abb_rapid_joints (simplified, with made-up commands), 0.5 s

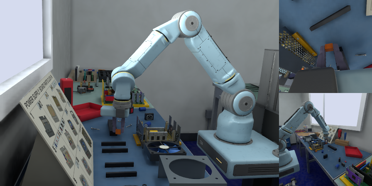R joints -3 37 6 102 -18 49 -76, 572 66 45, 0 0 -100, 97 -24 0, 18. Torso joints 458. Base. Camera 693 1067 411, -18 -96 -21, -98 17 6
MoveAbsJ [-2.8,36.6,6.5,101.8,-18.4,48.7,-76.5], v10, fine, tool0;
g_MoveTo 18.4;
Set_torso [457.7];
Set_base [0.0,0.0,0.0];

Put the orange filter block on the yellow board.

MoveAbsJ [-0.9,28.9,7.9,107.7,-18.9,50.9,-80.0], v150, fine, tool0;
g_MoveTo 0.0;
Set_base [0.0,0.2,0.0];
